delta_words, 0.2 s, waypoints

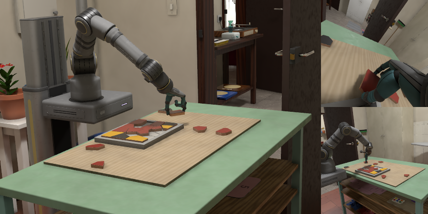R 41 483 1935, -5 98 19, 94 -2 35, 35, tips 13 7 104, 13 71 105, 6 37 55. Base. Camera 552, -1 23 97, 100 4 0

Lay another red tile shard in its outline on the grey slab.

R left 104 down 14 near 14 tipaway 1 ccw 38 close 14t500513499i501489499m500501498 B500501500
